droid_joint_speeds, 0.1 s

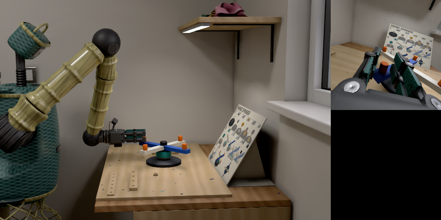R joints 136 -10 49 140 -144 -105 -22, 564 108 124, 100 8 1, 8 -100 0, 34. Torso joints 455. Camera 696 -1840 519, -1 99 -14, 100 1 -1

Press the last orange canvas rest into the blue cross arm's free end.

[0.00, 0.00, 0.00, 0.00, 0.00, 0.00, 0.00, 0.69, 0.000]
